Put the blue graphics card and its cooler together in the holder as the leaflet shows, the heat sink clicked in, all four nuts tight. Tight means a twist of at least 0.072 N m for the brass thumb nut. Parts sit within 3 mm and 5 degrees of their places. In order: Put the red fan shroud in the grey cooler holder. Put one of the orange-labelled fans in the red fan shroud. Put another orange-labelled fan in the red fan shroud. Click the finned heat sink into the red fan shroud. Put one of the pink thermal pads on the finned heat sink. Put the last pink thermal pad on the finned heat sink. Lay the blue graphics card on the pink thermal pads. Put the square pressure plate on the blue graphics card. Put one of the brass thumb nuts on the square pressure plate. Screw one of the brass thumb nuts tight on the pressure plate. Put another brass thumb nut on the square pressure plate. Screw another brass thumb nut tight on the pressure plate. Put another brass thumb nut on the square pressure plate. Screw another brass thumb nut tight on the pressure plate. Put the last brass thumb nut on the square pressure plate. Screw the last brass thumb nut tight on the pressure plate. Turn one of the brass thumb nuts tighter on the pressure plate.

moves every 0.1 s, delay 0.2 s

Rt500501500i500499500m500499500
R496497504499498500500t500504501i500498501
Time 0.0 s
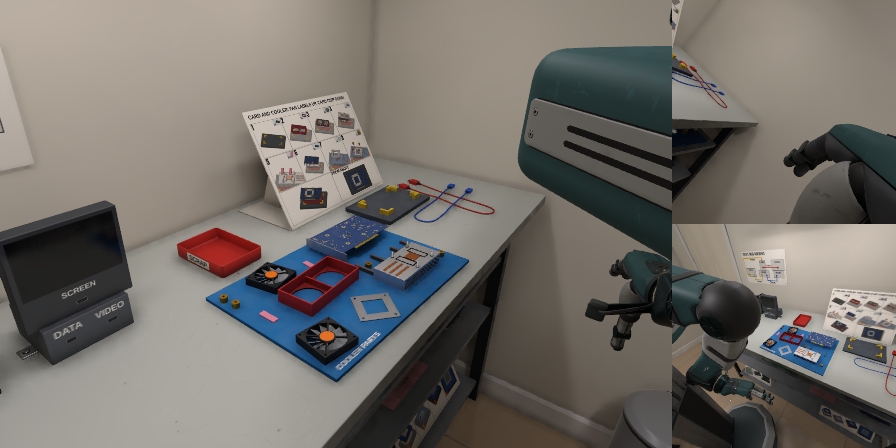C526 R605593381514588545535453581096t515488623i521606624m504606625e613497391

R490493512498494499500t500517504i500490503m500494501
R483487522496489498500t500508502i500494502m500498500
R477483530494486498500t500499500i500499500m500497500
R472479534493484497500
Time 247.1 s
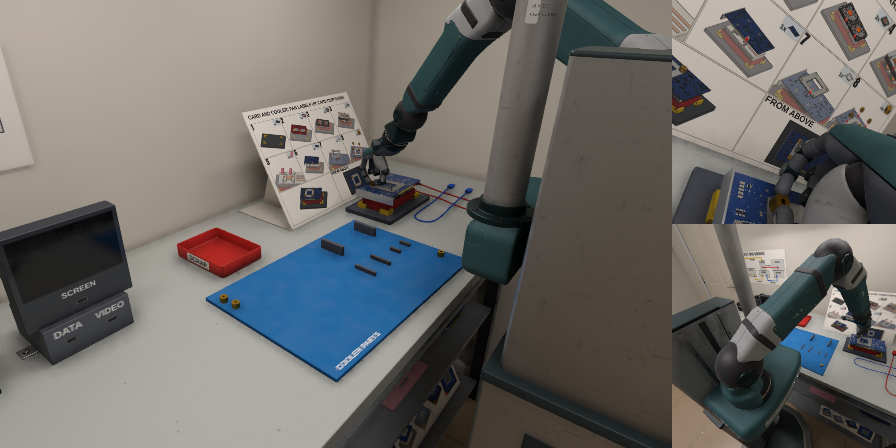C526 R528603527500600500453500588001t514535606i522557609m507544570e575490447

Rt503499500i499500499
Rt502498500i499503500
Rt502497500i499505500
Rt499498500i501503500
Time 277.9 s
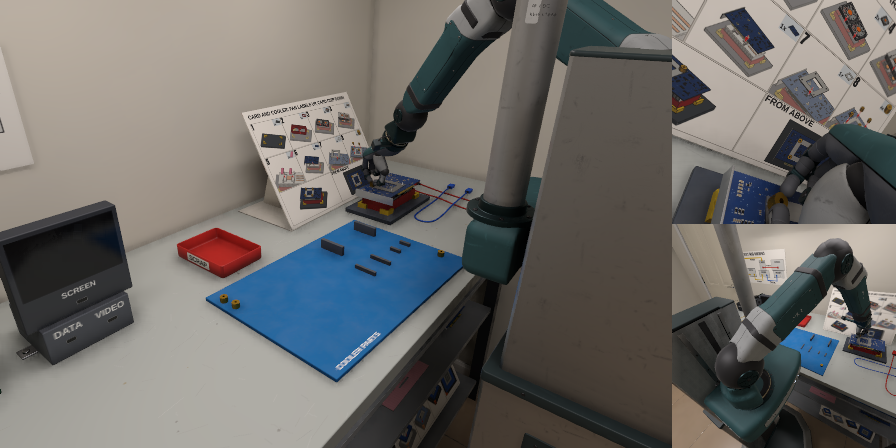C526 R528604527500600500453500588004t518533606i518561608m507544571e575490448

Rt489501500i509497500
Rt491502500i508496500
Rt495503499i503495499
Rt501506499i498493498
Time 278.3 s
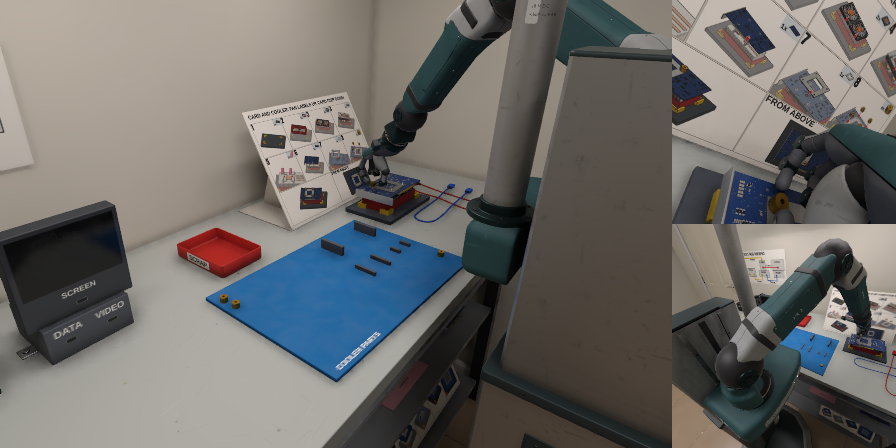C526 R528604527500600500453500588005t510533606i526561608m507544571e575491448

Rt505508499i496492498
Rt506506499i496494498
Rt505504499
Rt505503498
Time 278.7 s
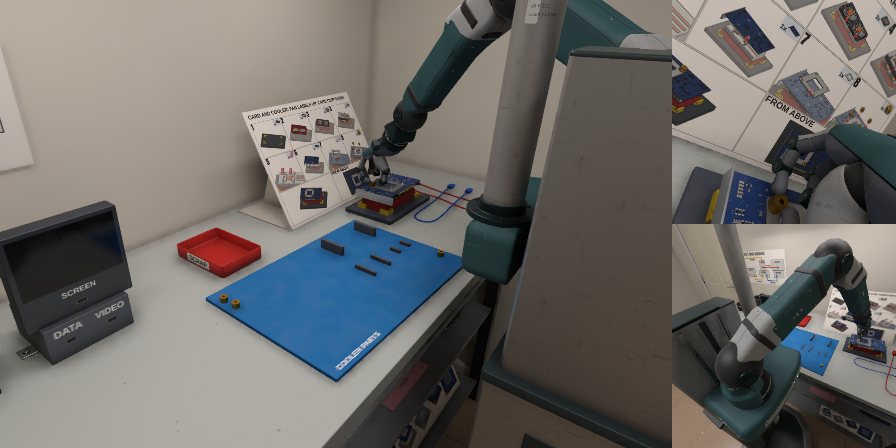C526 R528603527500600500453500588000t509537606i527555608m507544571e575490448

Rt506503498i496496497
Rt507503498i496496497
Rt507504498i495496497
Rt507504497i496496497
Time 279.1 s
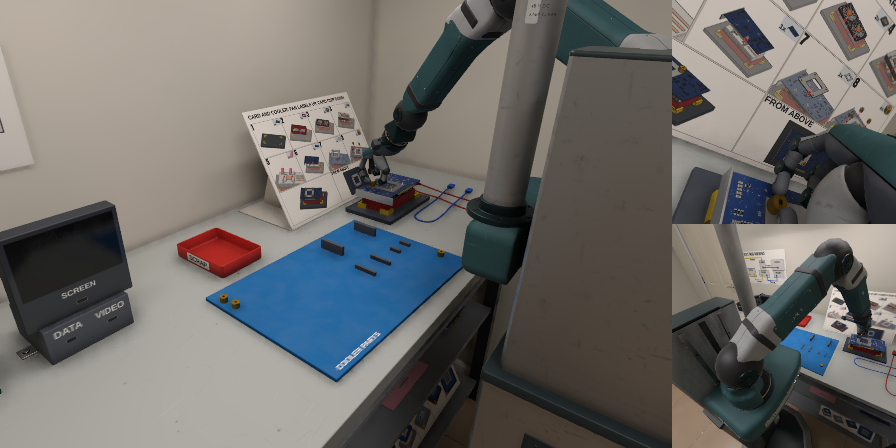C526 R528603528500600500453500588000t511536606i524556608m507544571e575490447

Rt506505497
Rt505505497
Rt502499500i499500500
Rt502498500i499503500
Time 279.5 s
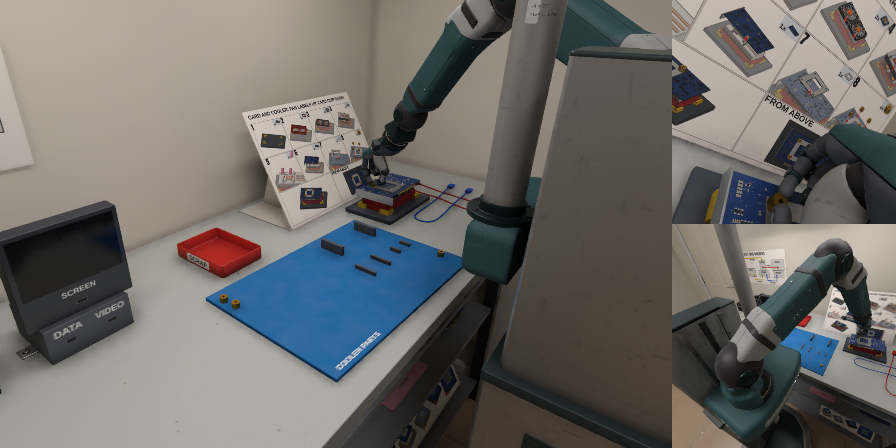C526 R528603527500600500453500588001t516535606i519558608m507544571e575490448

Rt502497500i499505500
Rt499498500i501504500
Rt495499500i505502500
Rt491501500i509498499
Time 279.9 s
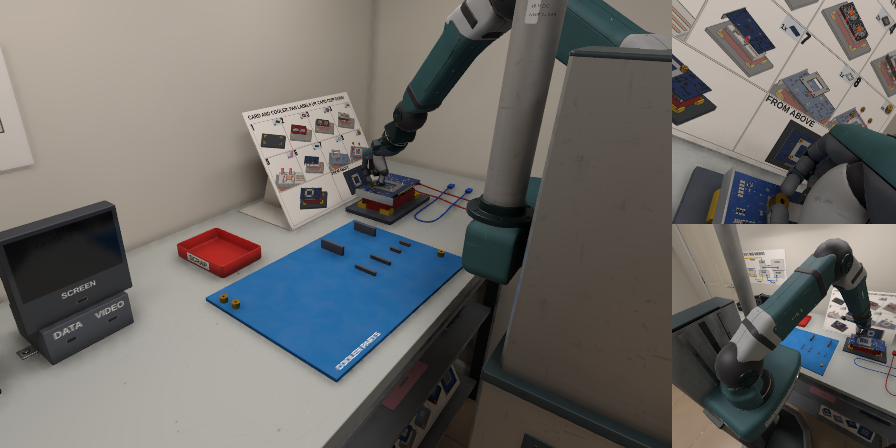C526 R528604527500600500453500588005t519532606i518561608m507544571e575490447

Rt489502500i509496499
Rt493503500i505495499
Rt499505499i500494499
Rt504507499i496493499
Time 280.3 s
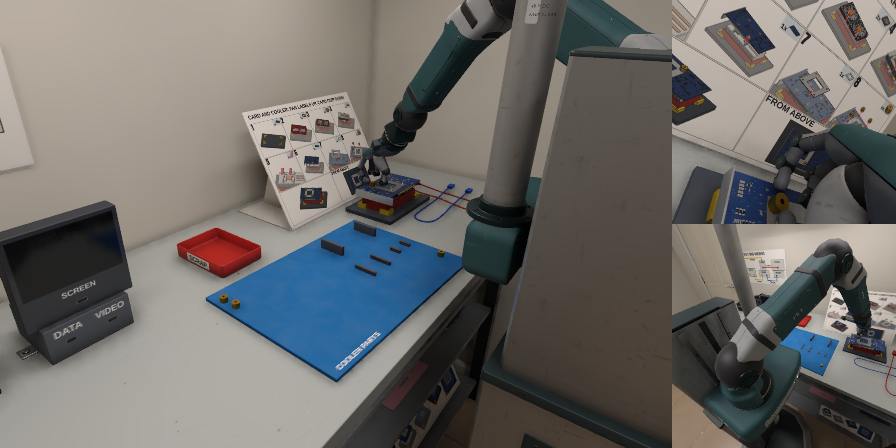C526 R528604527500600500453500588004t508533606i528560608m507544571e575491448

Rt505507498i495493498
Rt505504500
Rt505503499i497496498
Rt506503498
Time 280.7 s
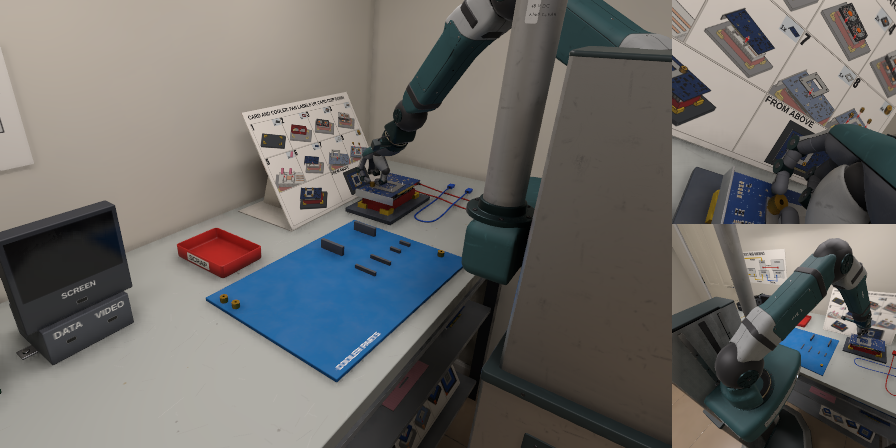C526 R528603527500600500453500588000t509537606i526556608m507544571e575490447

Ri497496497
Rt506504498i496496497
Rt506504497i496496497
Rt506504497i496495497
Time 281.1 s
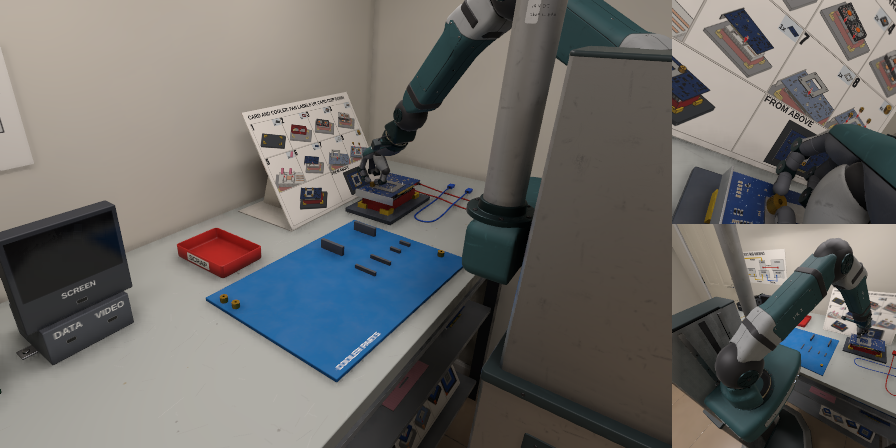C526 R528603527500600500453500588000t512536606i524557609m507544571e575490448

Rt506505497i498495497
hold
Rt503499500i500502500
Rt502497500i499505500
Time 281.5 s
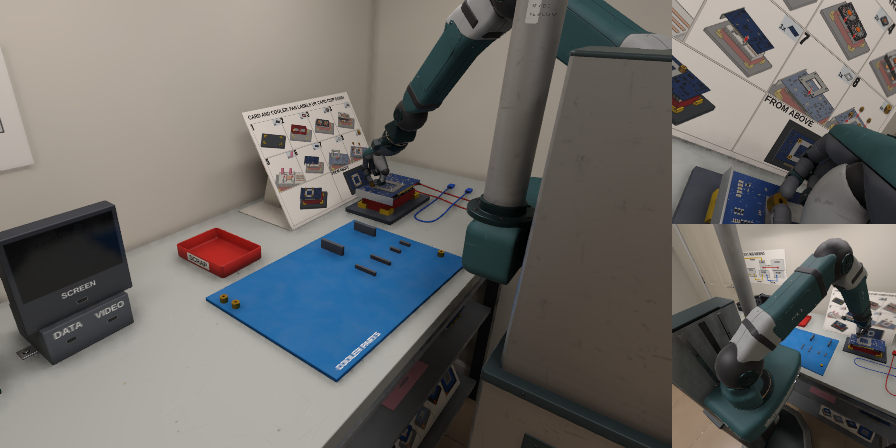C526 R528603527500600500453500588001t517535606i518558608m507544571e575490447

Rt501497500i500505500
Rt497498500i504503500
Rt492500500i508499500
Rt489502500i510496500
